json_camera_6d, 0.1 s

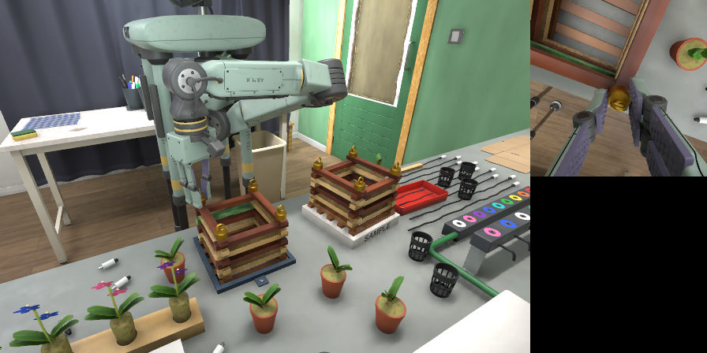R -144 40 646, 1 89 46, -65 36 -68, 22. Base. Camera 471, -1 -89 -46
{"arm": {"position": [-0.144, 0.040, 0.646], "rotation": [0.764, 0.287, -0.579, -0.646, 0.355, -0.676], "gripper": 0.022}, "base": [0.000, 0.000, 0.000]}

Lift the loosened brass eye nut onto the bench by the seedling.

{"arm": {"position": [-0.144, 0.039, 0.646], "rotation": [0.984, 0.069, -0.164, -0.177, 0.451, -0.875], "gripper": 0.018}, "base": [0.000, 0.000, 0.000]}
